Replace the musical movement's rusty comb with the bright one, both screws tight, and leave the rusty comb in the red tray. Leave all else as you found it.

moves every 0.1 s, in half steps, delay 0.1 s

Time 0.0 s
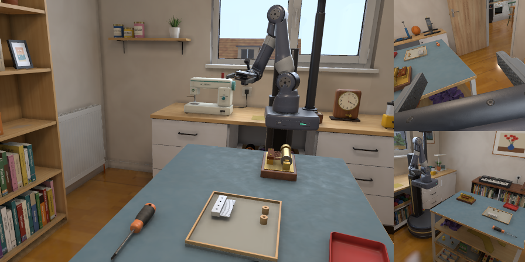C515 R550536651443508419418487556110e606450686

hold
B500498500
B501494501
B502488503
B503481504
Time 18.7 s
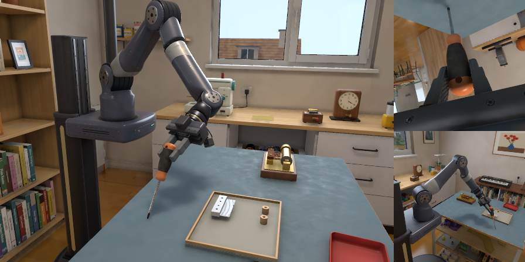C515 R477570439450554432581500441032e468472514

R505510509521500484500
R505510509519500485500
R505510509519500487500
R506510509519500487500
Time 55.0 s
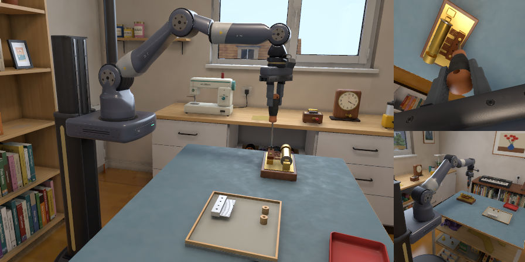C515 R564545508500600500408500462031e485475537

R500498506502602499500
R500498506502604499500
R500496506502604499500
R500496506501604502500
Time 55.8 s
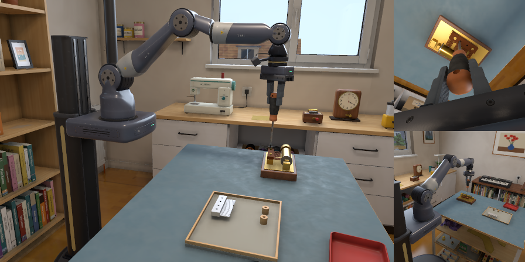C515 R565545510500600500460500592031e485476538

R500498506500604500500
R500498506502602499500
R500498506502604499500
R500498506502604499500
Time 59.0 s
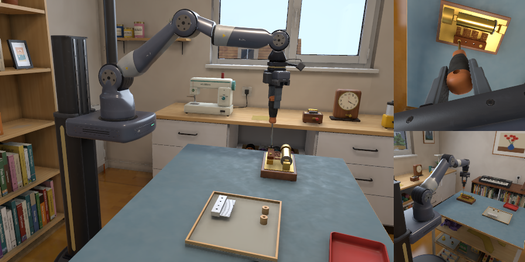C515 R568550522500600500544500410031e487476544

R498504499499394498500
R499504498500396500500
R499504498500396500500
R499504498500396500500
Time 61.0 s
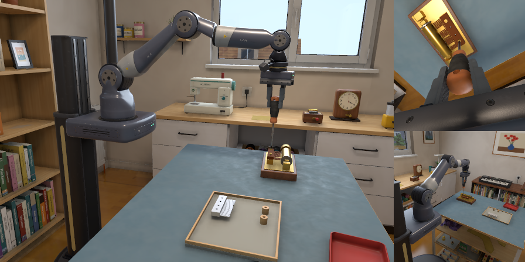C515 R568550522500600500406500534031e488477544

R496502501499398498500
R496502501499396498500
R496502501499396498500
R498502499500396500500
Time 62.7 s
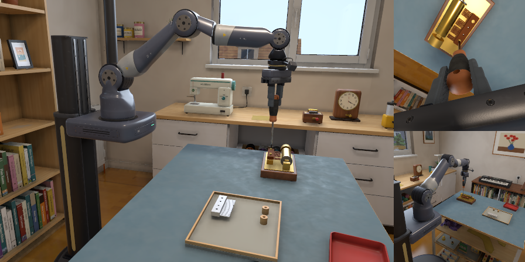C515 R568548522500600500409500457031e487476544

R500498500500608500500
R500498500501610502500
R499498498502610501500
R499498498502610499500
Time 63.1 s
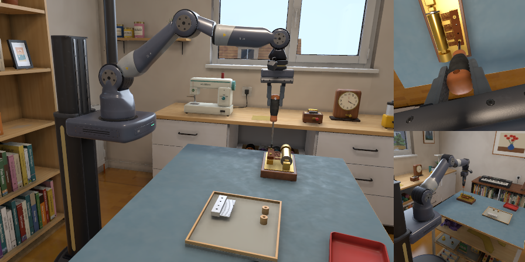C515 R568548522499600500407499538031e488477544

R498498499500610500500
R498498499500608500500
R499498498500610500500
R497496497502610499500
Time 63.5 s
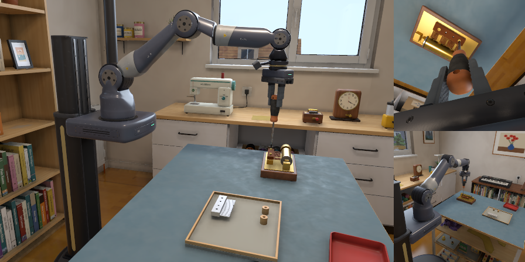C515 R569548522500600500465500594031e488477544

R497498497502610499500
R498498499502610499500
R498498499501610502500
R496496499501610502500
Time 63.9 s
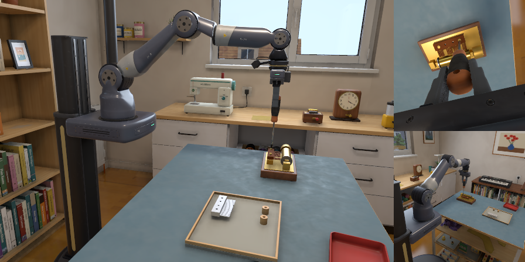C515 R569548522500600500546500589031e488477543

R496498499502610499500
R496498499502610499500
R496498499500608500500
R496498499500608500500
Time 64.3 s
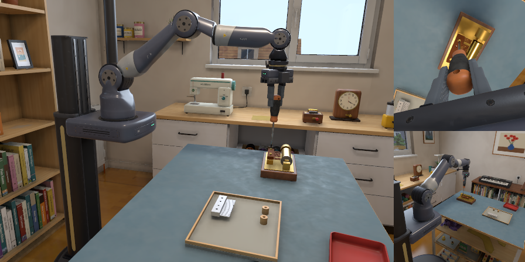C515 R568548521500600501597500525031e487476543

R496498501500610500500
R496498501500610500500
R496500501502602499500
R496504501502564499500
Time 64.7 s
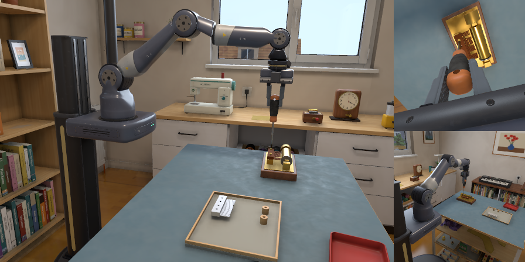C515 R568548522500600500584500446031e487476544

R498510499500514500500
R499508498498458501500
R499504498500412500500
R499502498499392498500
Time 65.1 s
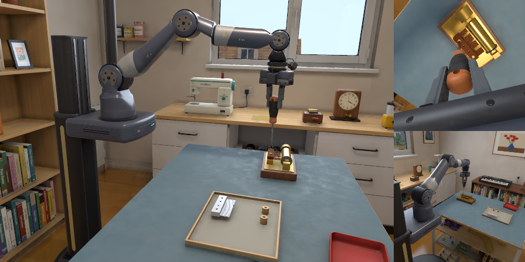C515 R568550521500600500587500450031e488477543

R500502500499390498500
R500502500498390499500
R500502500498388499500
R500502500499388498500
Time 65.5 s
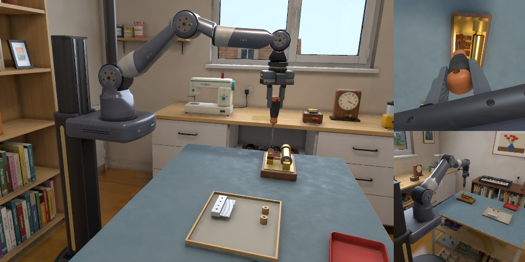C515 R568550521500600500595500530031e488477543

R500502500500390500500
R498502501499390498500
R499502502499388498500
R499502502498390499500
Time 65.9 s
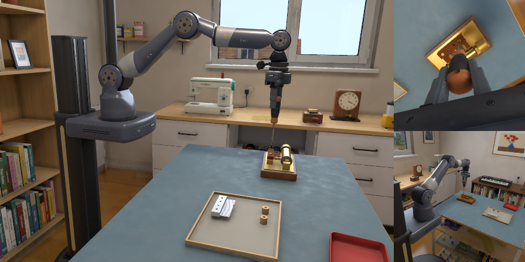C515 R569550521500600500542500591031e488477543

R499502502498388499500
R498502501499388498500
R498502501500390500500
R498502501500388500500
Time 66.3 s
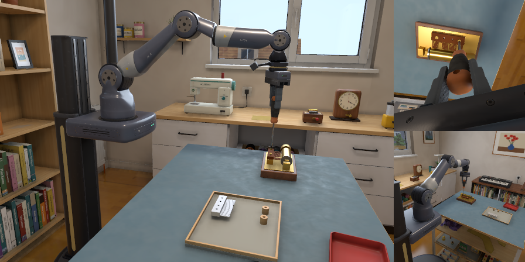C515 R569550522500600500461500592031e488477544

R496502501498390499500
R496502501499388498500
R496502501499390498500
R496502499499390498500
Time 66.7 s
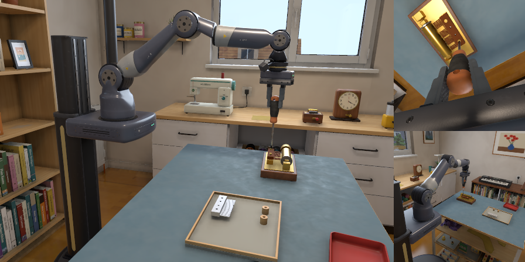C515 R568550522500600500406500533031e488477544

R496502499499388498500
R496502499499388498500
R496502499498388499500
R498502499498390499500
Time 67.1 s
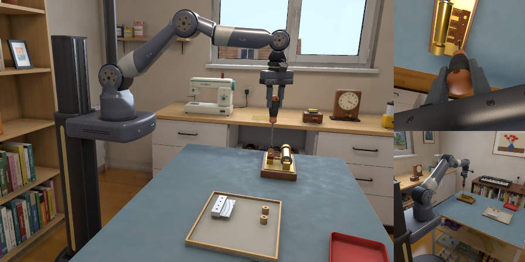C515 R568550522500600500412500452031e487476544

R498500499500398500500
R498494499500436500500
R498488499499482498500
R498488501499542498500
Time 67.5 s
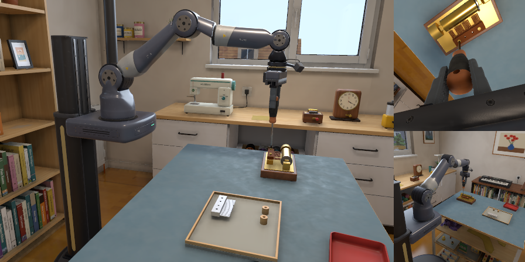C515 R568549522500600500453500412031e487476544

R498494501500588500500
R498498501502606501500
R498498501502608501500
R498498501500610500500
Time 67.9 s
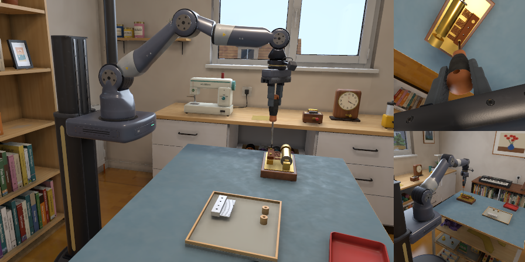C515 R568548522500600500410500457031e487476544

R500498500500608500500
R500498500502608499500
R499498498502612501500
R498498499501610502500
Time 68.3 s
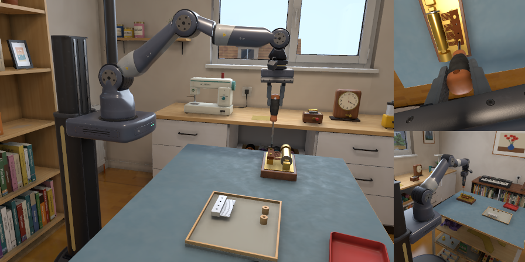C515 R569548522500600500407500538031e488476544

R499498498500608500500
R499496498500610500500
R498496499502610499500
R498498499502610499500
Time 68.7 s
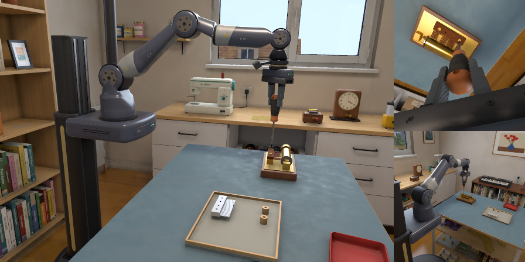C515 R569548522500600500465500594031e488477544

R497498497500610500500
R497498497500610500500
R498498499502610499500
R496498499502612499500
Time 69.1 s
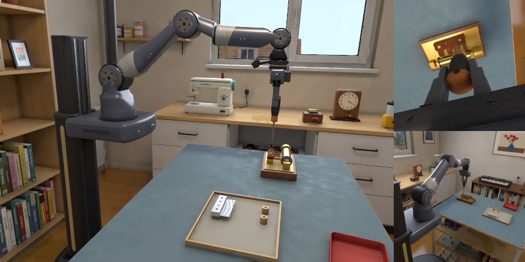C515 R569548522500600500546500589031e488476544

R496498499502608499500
R496498499500608500500
R496498499501610502500
R496498501502610501500
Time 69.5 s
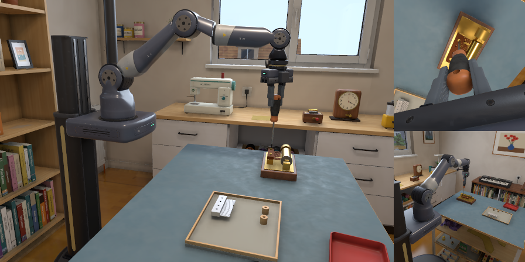C515 R568548521500600500597500526031e487476543

R496498499502610499500
R496496499500608500500
R496498501500602500500
R498498501500564500500
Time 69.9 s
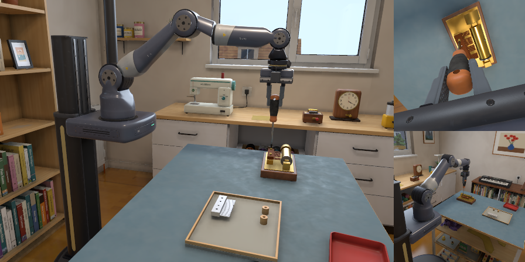C515 R568548521500600500584500446031e487476543

R498498501500522500500
hold
hold
R496504499
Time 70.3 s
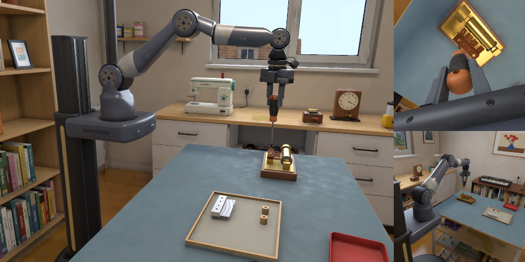C515 R568548522500600500573500431031e487476544

R498510499500492500500
R499508498500454500500
R499502498499412498500
R499502498499394498500
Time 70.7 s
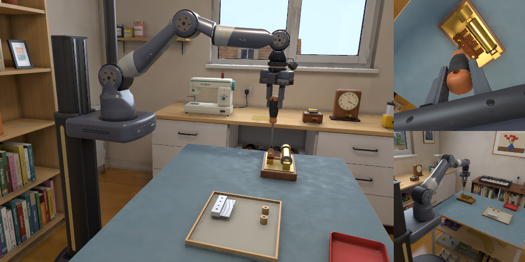C515 R568550521500600500587501451031e487476543

R500502500499390498500
R500502500498392499500
R500502500498390499500
R500502500499390498500
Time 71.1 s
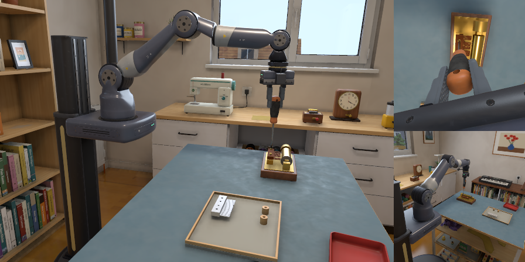C515 R568549521500600500595500530031e488477543

R500502500500390500500
R498502501499390498500
R499502502498388499500
R499502502498388499500
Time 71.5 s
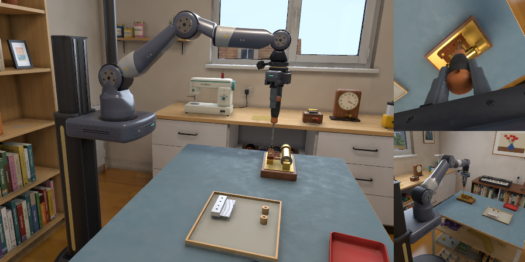C515 R568549522500600500542500591031e488477543

R499502502500390500500
R498502501500390500500
R498502501499390498500
R496502501499390498500
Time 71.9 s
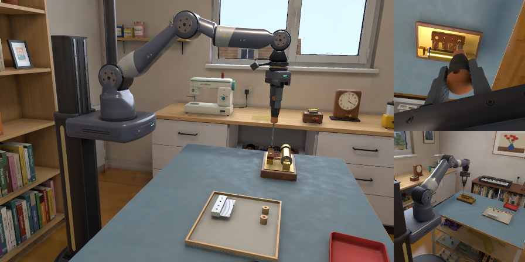C515 R569549522500600500461500592031e488477544

R496502501499390498500
R496502501498390499500
R496502501498388499500
R498502501500390500500
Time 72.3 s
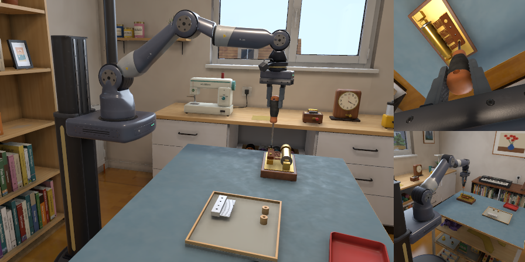C515 R568549522500600500406500533031e487476544

R498502499500390500500
R496502499499390498500
R496502499499390498500
R496502499499388498500
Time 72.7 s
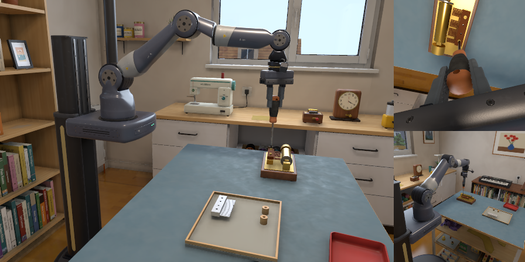C515 R568549522500600500412500453031e487476544

R498500499499396498500
R498494499499438498500
R498488499500484500500
R498488501500542500500
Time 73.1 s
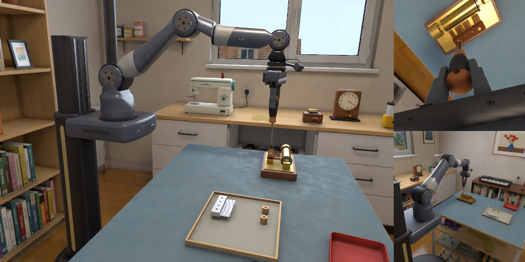C515 R568549522500600500453500412031e487476544

R498494501500588500500
R498498501500606500500
R498498501502608499500
R500498500502610499500
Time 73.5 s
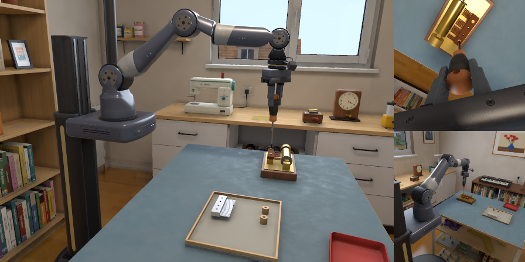C515 R568548522500600500410500457031e487475544

R500498500501610502500
R500498500501610502500
R500498500500608500500
R499496498502608499500
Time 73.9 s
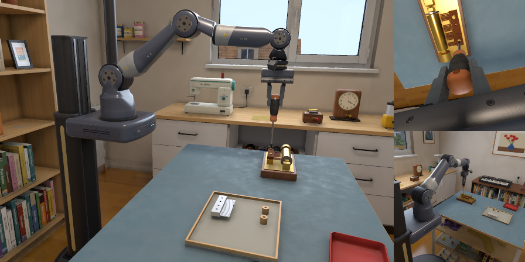C515 R569548522500600500407500538031e488476544

R498496499502610499500
R497498497500612500500
R498498499500610500500
R498498499502608499500
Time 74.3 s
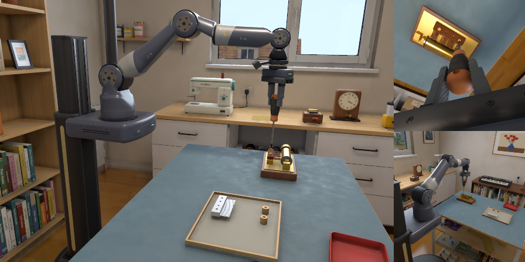C515 R569548522500600500465500594031e488476544

R498498499502610499500
R497498497502610501500
R497498497502610501500
R498498499500608500500
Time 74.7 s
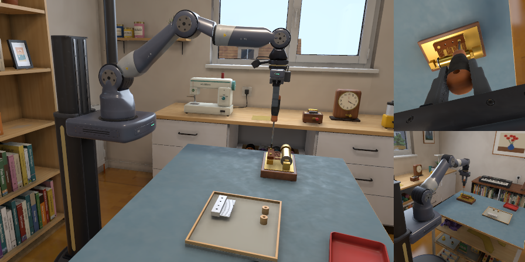C515 R569548521500600500546500589031e488477543

R496498499500610500500
R496496499500610500500
R496496499500610500500
R496498501502610499500
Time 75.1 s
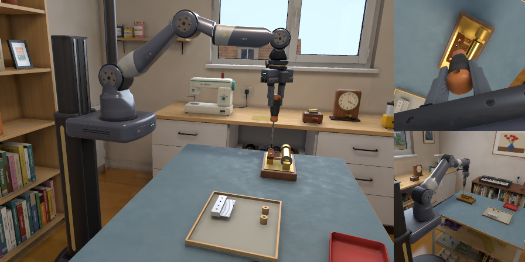C515 R568548521500600500597500526031e487476543

R496498501502610499500
R496498499500610500500
R496500499500602500500
R496506501502564499500
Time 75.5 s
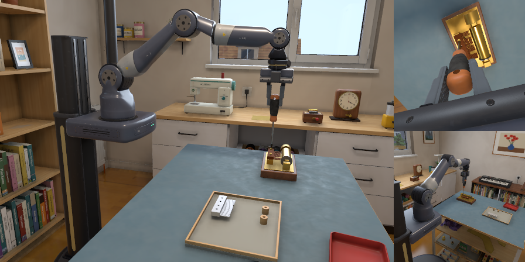C515 R568548521500600500585500447031e487475544

R498510501502516499500
R499508498500458500500
R500502500498412501500
R500502500498394499500
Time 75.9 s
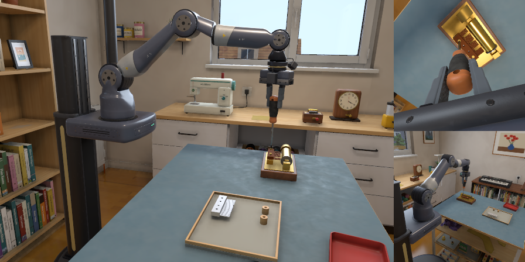C515 R568549521500600500587500451031e488476543

R499502498499390498500
R499502498500390500500
R500500500499388498500
R498502501498390499500
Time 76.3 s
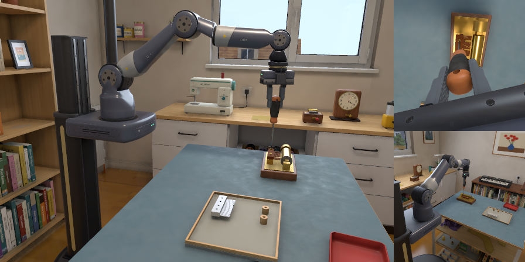C515 R568549521500600500595500530031e488477543

R498502501499388498500
R500502500500388500500
R501502502498390501500
R499502502498390499500
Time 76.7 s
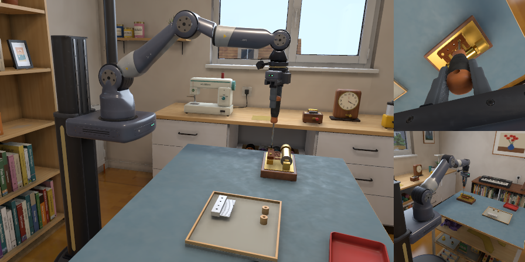C515 R569549521499600500541500591031e488477543

R496502501499390498500
R498502501499390498500
R498502501500390500500
R498502501499390498500
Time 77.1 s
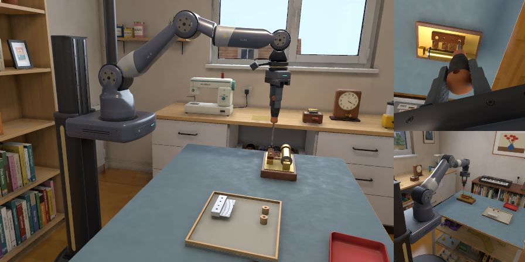C515 R569549522500600500460500592031e488477544

R496502501499392498500
R496502501498390499500
R496502501498390499500
R496502499499388498500
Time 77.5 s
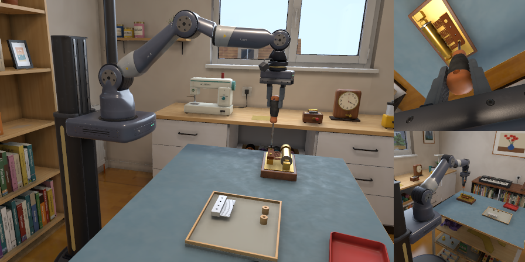C515 R568549522500600500406500533031e488476544

R496502499500388500500
R498502499500390500500
R496502499498390499500
R496502499499390498500
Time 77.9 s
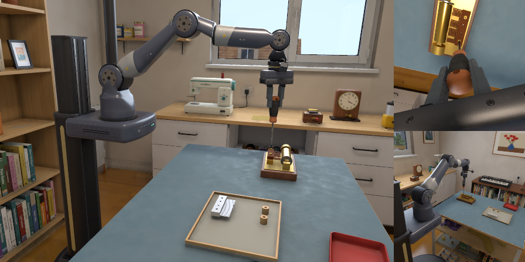C515 R568549522500600500412500453031e487476544

R496502499499396498500
R498502499500436500500
R498502499500476500500
hold
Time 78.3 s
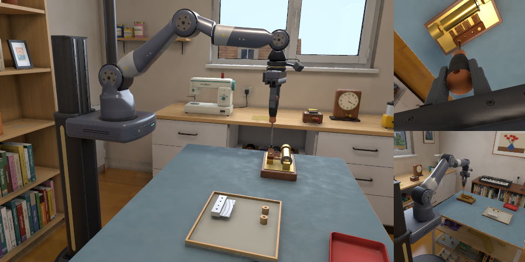C515 R568549522500600500454500411031e487476544

hold
R498494501
R498488501500510500500
R498488501500548500500
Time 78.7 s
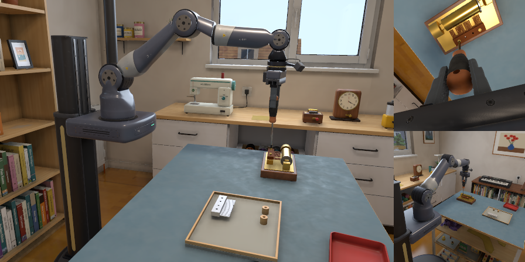C515 R568548522500600500452500412031e487476544

R498494501500588500500
R498498501500604500500
R498498501502610499500
R498498501502610499500
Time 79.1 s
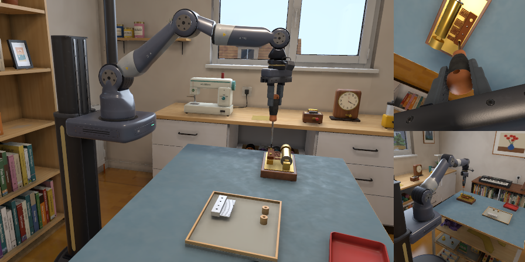C515 R568548522500600500406500467031e487475544

R499498498500610500500
R499498498501608502500
R500498500502610501500
R499498498502610499500
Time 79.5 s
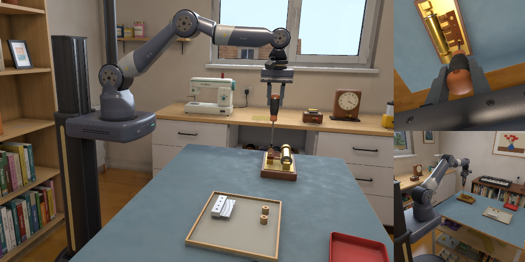C515 R569548522499600500412499547031e488476544

R499496498500610500500
R498496499500608500500
R498498499500608500500
R497498497502610499500
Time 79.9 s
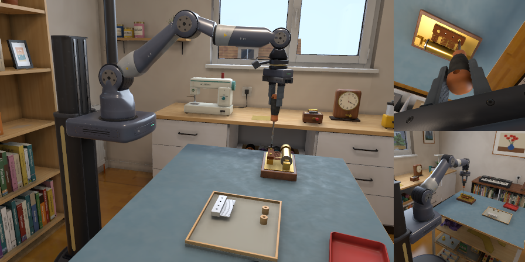C515 R569548522500600500475500597031e488476544

R497498497502610499500
R498498499502610499500
R498498499500612500500
R498498499501610502500
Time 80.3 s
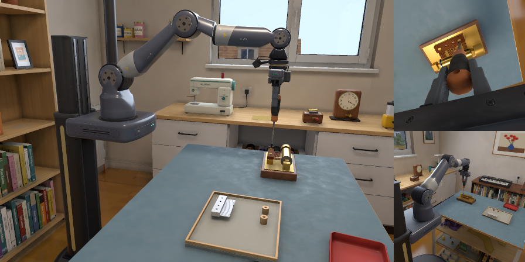C515 R569548521500600500555500583031e488476544

R496498499502610499500
R496498499502608499500
R496496499502608499500
R496498499500610500500
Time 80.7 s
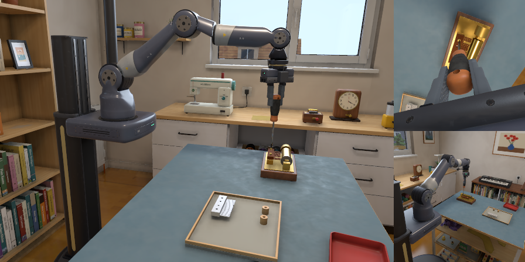C515 R568548521500600500599500516031e487476543

R496498499500610500500
R496498501502610501500
R496500501502602501500
R496506501500564500500
